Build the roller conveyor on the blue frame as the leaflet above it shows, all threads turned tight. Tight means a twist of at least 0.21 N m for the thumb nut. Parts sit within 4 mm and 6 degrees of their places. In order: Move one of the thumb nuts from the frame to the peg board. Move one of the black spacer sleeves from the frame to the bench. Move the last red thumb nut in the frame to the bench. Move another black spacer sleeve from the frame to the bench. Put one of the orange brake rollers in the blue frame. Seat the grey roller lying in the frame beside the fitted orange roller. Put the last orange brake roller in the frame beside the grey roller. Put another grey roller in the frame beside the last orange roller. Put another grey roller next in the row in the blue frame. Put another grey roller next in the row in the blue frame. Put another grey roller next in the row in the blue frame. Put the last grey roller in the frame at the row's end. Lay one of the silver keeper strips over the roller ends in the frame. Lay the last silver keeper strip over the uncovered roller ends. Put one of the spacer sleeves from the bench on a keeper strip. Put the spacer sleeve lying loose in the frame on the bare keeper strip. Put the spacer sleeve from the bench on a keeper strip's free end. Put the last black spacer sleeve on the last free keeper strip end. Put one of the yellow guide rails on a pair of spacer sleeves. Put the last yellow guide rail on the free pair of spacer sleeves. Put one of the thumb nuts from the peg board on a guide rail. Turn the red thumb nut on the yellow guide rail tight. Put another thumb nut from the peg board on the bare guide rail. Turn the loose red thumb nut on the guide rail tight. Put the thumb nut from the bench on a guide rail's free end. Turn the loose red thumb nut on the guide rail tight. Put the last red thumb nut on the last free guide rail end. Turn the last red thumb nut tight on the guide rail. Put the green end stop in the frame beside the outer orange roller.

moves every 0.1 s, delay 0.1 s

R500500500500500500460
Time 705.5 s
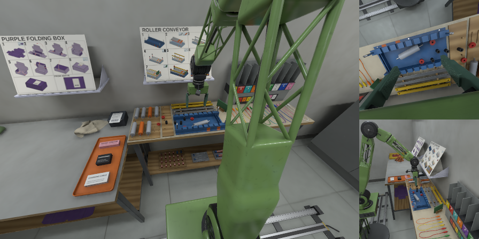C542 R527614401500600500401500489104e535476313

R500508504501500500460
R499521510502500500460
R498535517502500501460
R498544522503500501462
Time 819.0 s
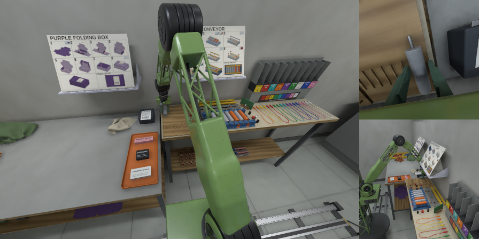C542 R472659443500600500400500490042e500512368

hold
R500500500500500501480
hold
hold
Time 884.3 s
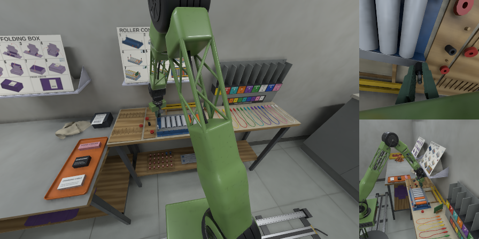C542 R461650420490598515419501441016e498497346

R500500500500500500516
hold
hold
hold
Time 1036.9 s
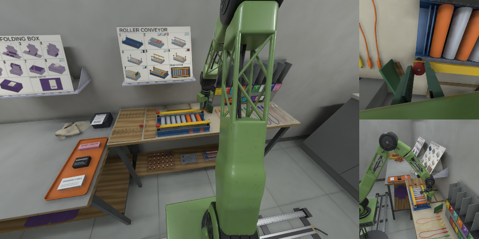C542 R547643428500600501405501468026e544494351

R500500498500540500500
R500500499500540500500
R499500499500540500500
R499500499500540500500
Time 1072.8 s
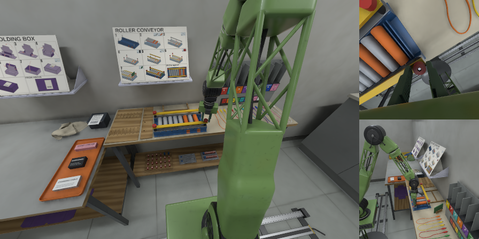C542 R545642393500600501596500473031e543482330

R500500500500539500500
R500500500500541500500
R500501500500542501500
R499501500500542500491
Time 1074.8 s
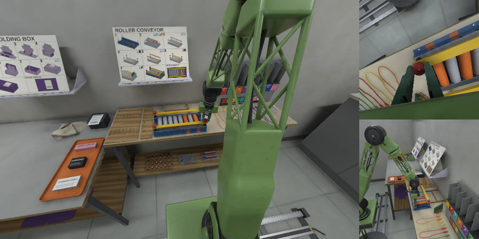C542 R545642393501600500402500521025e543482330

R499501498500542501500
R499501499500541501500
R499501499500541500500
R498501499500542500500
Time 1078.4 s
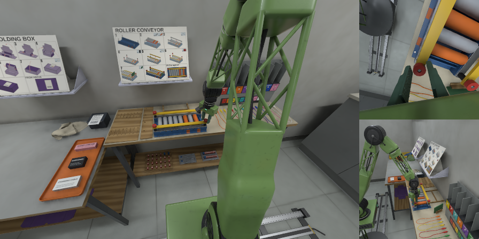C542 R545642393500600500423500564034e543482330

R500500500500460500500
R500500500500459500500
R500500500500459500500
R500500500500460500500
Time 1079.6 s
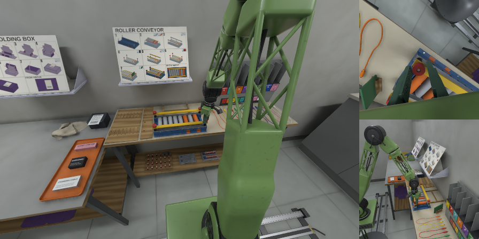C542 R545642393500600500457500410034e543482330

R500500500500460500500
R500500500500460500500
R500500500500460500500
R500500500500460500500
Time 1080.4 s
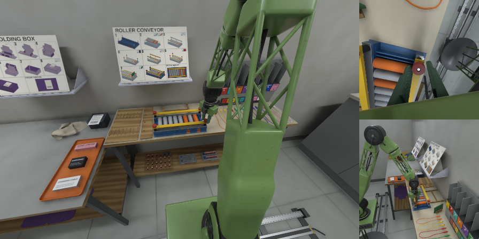C542 R545642393500600500569500428034e543482330

R500500500500460499500
R500500500500463500500
R500500500500477500500
R500500500500492500500
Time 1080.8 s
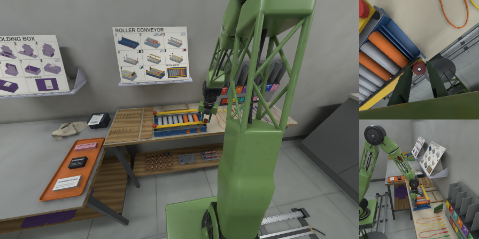C542 R545642393500600501597500477034e543482330

hold
R501500500500500500500
R500500500500503500486
R500500500500517500500
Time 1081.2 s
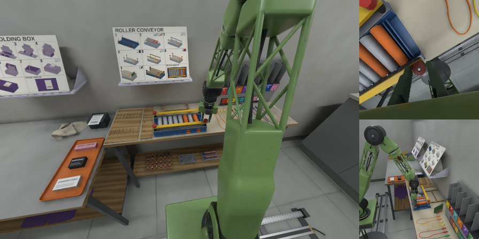C542 R545642393500600500597500478034e543482330

R500500500500532500500
R500500500500539500500
R500500500500540500500
R500500500500540500500
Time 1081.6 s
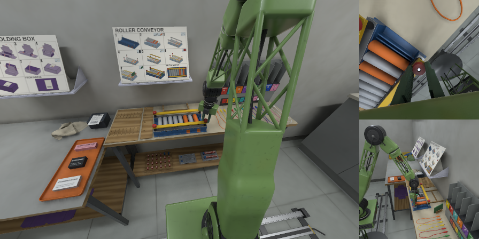C542 R545643393501600500577500436027e543482330

R500500500500540500490
R500500500500540500500
R500500500500540500500
R500500499501540500500
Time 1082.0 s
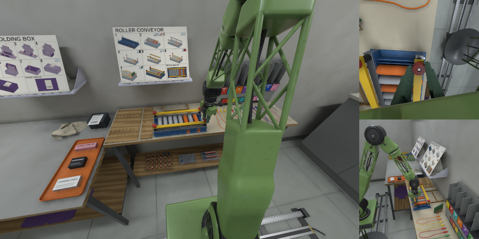C542 R545643393501600500527500404026e543482330

R500500499501540500500
R500500499500540501500
R500500499500540501500
R500500499500540500500
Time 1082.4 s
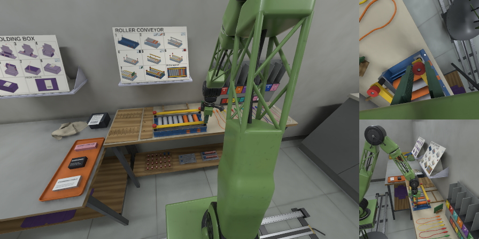C542 R545643393500600500468500405026e543482330

R500500499500540500500
R500500499500540500500
R500500499500541500500
R500500498500541500500
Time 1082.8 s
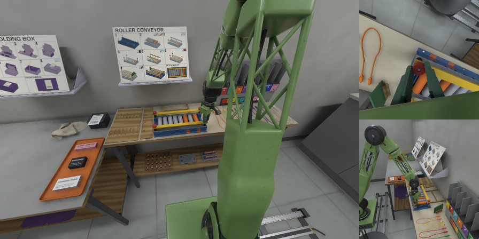C542 R545643393500600500415500447026e543482330

R500500498500540500500
R500500498500540500500
R500500498500540500500
R500500498500540500500
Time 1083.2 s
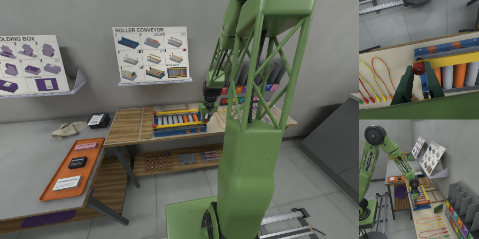C542 R545643393500600500400500504026e543482330

R499500498500540500500
R499500498500540500500
R499500498500540500500
R499500498500540500500
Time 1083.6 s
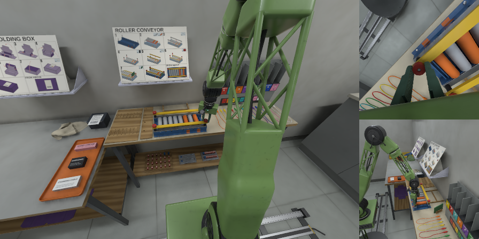C542 R546643393501600500420500560026e543482330

R499500498500540501500
R499500498500540501500
R499500499500540501500
R499500499500540501500
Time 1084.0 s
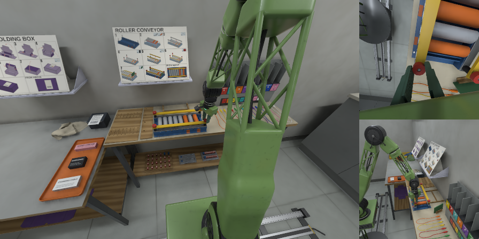C542 R546643393501600500461500592026e543482330

R498500499500540501500
R498500499500540500500
R499500499500540500500
R499500499501541501500
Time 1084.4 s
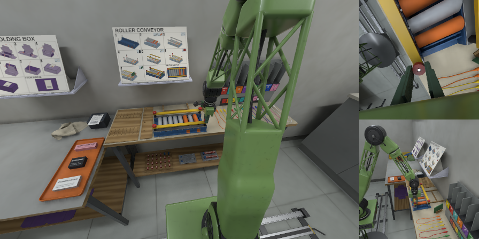C542 R546643393501600500520500598026e543482330

R499500499501541501500
R499500499500540500500
R499500500500540500500
R499500500500540500500
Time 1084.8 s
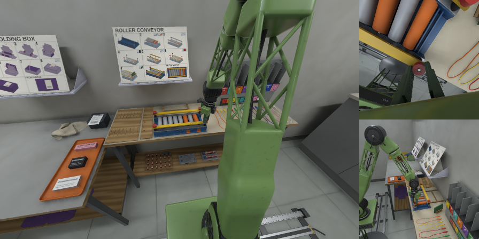C542 R546643393500600500573500569026e543482330

R499500500500540500500
R499500500501537500500
R499500500501523500500
R499500500500508500500
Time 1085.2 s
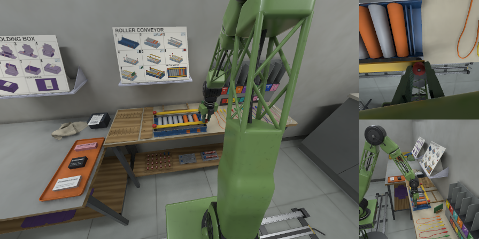C542 R546643393500600500598500520026e543482330

hold
R499500500500500500500
R499500500500497500510
R499500500500483500508
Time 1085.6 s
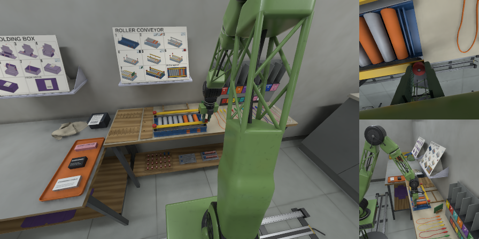C542 R545643393500600500598500518027e543482330

R499500500500468500500
R500500500500461500500
R500500500500460500500
R500500500500460500500
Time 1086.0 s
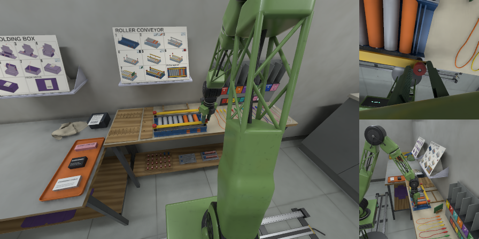C542 R545643393500600500575500566034e543482330

R500500500500460500500
R500500500500460500500
R500500500500460500500
R500500500500460500500
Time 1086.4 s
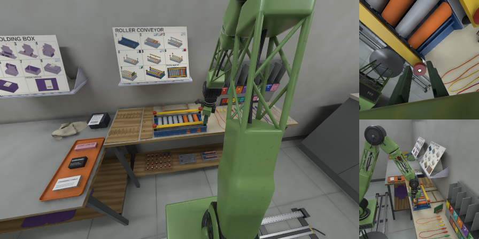C542 R545643393500600501525499597034e543482330

R500500500500460500500
R500500500500460500500
R500500500500460499500
R500500500500460499500
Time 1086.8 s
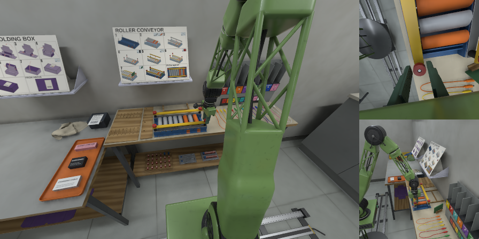C542 R545643393500600501465500594034e543482330

R500500500500460500500
R501500500500460500500
R500500500500460500500
R500500500499460500500
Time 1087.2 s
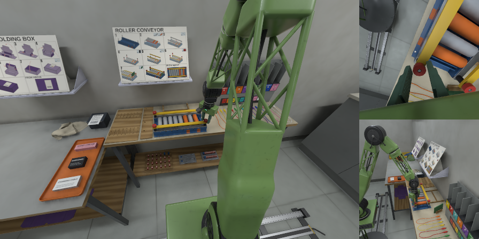C542 R545643393500600501418500558034e543482330

R500500500499460500500
R500500500500460500500
R500500500500460500500
R500500500500460500500
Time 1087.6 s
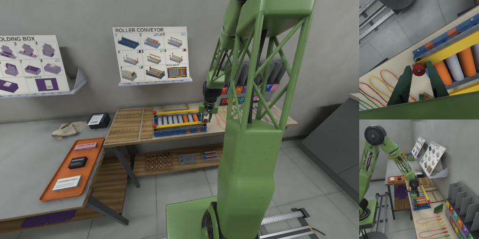C542 R545643393500600500400500501034e543482330

R500500500500460500500
R500500500500460499500
R500500500500460499500
R500500500500460500500
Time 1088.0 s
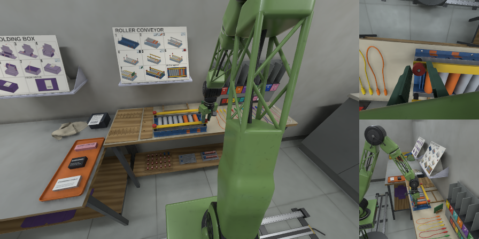C542 R545643393501600500422501438034e543482330

R500500500500460500500
R500500500500460500500
R500500500500460500500
R500500500500460500500
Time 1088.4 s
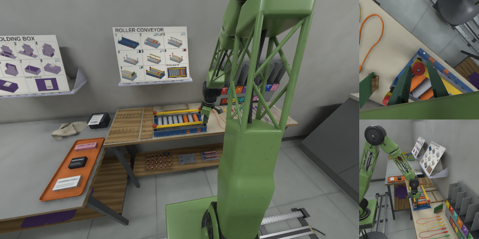C542 R545643393500600500464501407034e543482330

R500500500500460500500
R500500500500460500500
R500500500500460500500
R500500500500460500500
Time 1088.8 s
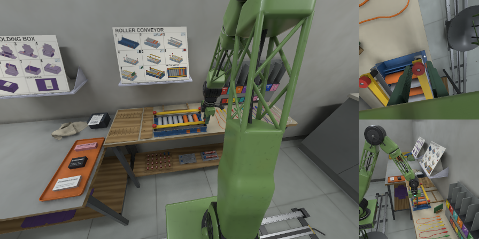C542 R545643393500600500523500403034e543482330

R500500500500460499500
R500500500500460499500
R500500500500460500500
R501500500500460500500
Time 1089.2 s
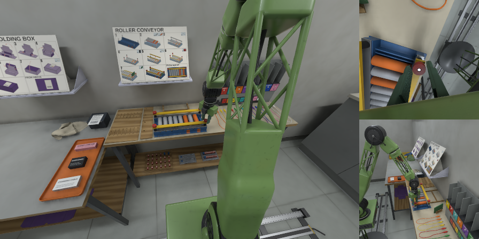C542 R545643393500600501574500433034e543482330

R500500500500460500500
R499500500500463500500
R500500500500477500500
hold
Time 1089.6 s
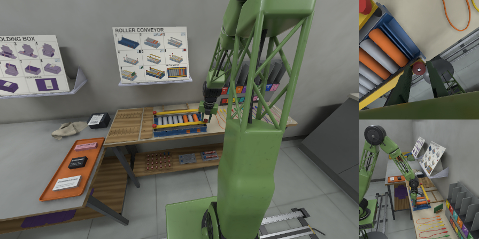C542 R545643393500600501597500476034e543482330

R500500500
R500500500500500500500
R500500500
R500500500500503500485
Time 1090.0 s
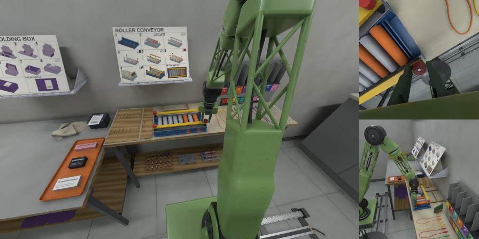C542 R545643393500600501597500477034e543482330

R500500500500517500500
R500500500500532500500
R500500500500539500500
R500500500500540500500
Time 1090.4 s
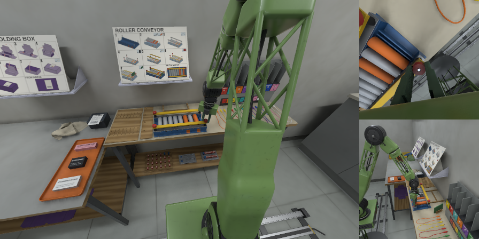C542 R545643393500600500581500442026e543482330

R500500500500540500500
R500500500500540500490
R500500500500540500500
R500500500500540500500
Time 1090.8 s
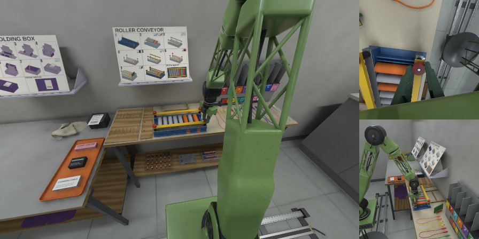C542 R545643393501600500534500406026e543482330

R500500500500540500500
R500500499500540500500
R500500499501540500500
R500500499501541500500
